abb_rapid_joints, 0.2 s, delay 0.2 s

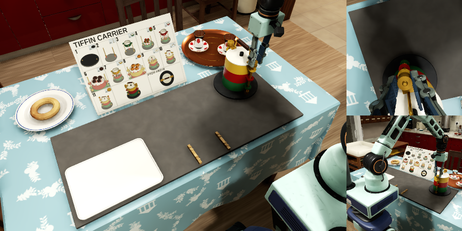R joints 14 34 -4 97 3 49 -21, 523 -152 202, 0 0 -100, -2 100 0, 26. Torso joints 391. Base. Camera -47 483 829, 58 -29 -76, -47 -88 -2
MoveAbsJ [13.9,34.0,-4.4,97.3,3.3,48.7,-20.6], vmax, fine, tool0;
g_MoveTo 25.6;
Set_torso [390.6];
Set_base [0.0,0.0,0.0];

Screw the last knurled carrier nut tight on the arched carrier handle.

MoveAbsJ [11.3,34.1,-7.5,97.4,5.5,48.7,-9.0], vmax, fine, tool0;
g_MoveTo 15.8;
Set_base [0.0,-0.1,0.0];
